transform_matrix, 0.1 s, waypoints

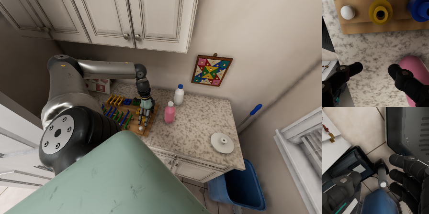R 60 -326 559, -1 0 -100, 0 100 0, 40, tips 0 -30 145, 23 28 146, 0 28 146, -23 28 146. L 383 431 1079, 2 -13 -99, 93 35 -3, 35, tips 0 27 145, 23 -103 129, 0 -26 147, -23 -103 129. Base. Head 45 48. Camera 108 57 1663, 47 47 -74, 70 -71 0
right matrix: -1.000 -0.002 -0.013 0.060 -0.002 1.000 -0.004 -0.326 0.013 -0.004 -1.000 0.559; gripper: 0.040; thumb: 0.000 -0.030 0.145; index: 0.023 0.028 0.146; middle: 0.000 0.028 0.146; ring: -0.023 0.028 0.146
left matrix: -0.355 0.935 0.021 0.383 0.925 0.355 -0.133 0.431 -0.131 -0.028 -0.991 1.079; gripper: 0.035; thumb: 0.000 0.027 0.145; index: 0.023 -0.103 0.129; middle: 0.000 -0.026 0.147; ring: -0.023 -0.103 0.129
base: 0.000 0.000 0.000
head: 0.780 0.838

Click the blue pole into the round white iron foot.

right matrix: -1.000 0.001 -0.001 0.060 0.001 1.000 -0.001 -0.326 0.001 -0.001 -1.000 0.558
left matrix: -0.680 0.728 0.087 0.401 0.717 0.685 -0.128 0.487 -0.153 -0.024 -0.988 1.088; index: 0.023 -0.103 0.128; ring: -0.023 -0.103 0.128
base: 0.000 0.000 0.001
head: 0.778 0.838
